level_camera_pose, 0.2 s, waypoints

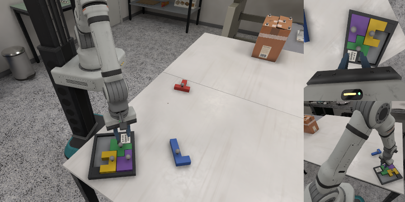R -112 602 484, 1 100 -1, -92 0 -38, 34. Base. Camera 686, 0 66 75, 100 -1 0
R472650371501600499408500462034 B500500500

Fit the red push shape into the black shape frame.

R480647382501600499410500456034
